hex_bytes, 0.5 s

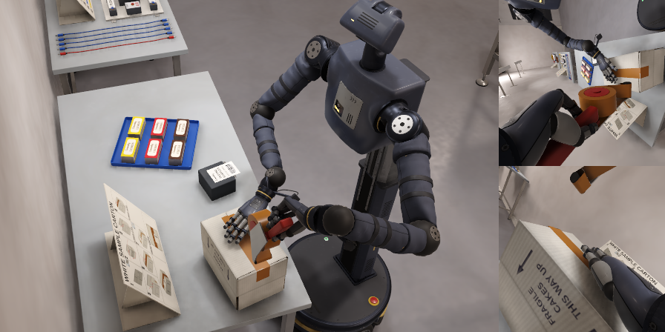R 27 1492 1134, -24 91 -33, -53 -41 -74, 29, tips 56 104 75, 27 143 97, 4 153 103, -17 145 98, -40 124 84. L 84 1129 882, -78 62 -7, -2 -14 -99, 12, tips 31 -29 124, 16 -56 124, 5 -55 123, -8 -34 105, -25 -20 80. Base. Camera 1648, 1 71 70, 100 -2 0

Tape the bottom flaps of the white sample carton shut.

89982E838800800800B238008008008008008008008008007FB80A7F180080080052F357A2775D88F87EFED800800800800800800800800800800800800800800800800800800
